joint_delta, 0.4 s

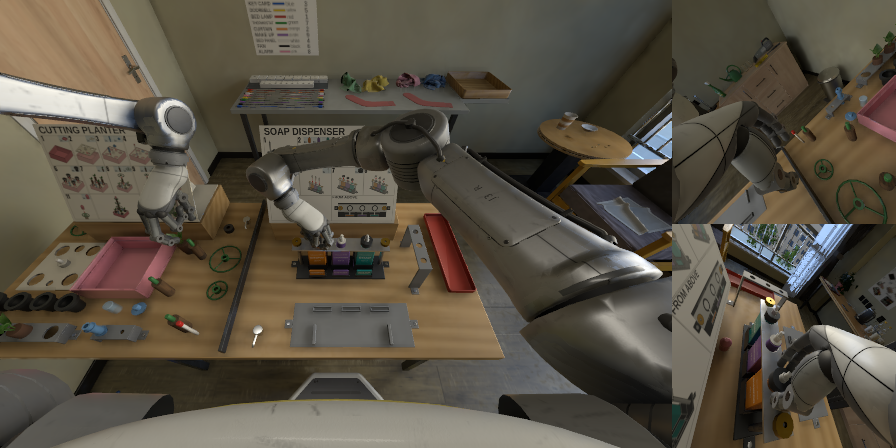R joints 91 7 -99 58 -74 104 5, 520 62 147, 0 1 -100, -49 -87 0, 40, tips 14 22 134, 25 79 136, 7 78 135, -11 43 69. L joints 105 73 -124 97 -57 94 15, 466 370 273, 0 -1 -100, 97 -22 0, 50, tips 13 -17 134, 25 -84 136, 6 -84 135, -11 -43 71. Torso joints 789. Base. Head 0 50. Camera 134 3 683, 64 0 -77, 0 -100 0

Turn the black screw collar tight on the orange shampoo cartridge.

R575514458691314411218501t500500500i500500500m500500500r500500502 L500500500500500500500501t500500500i500500500m500500500r500500499 B500500500 E500500
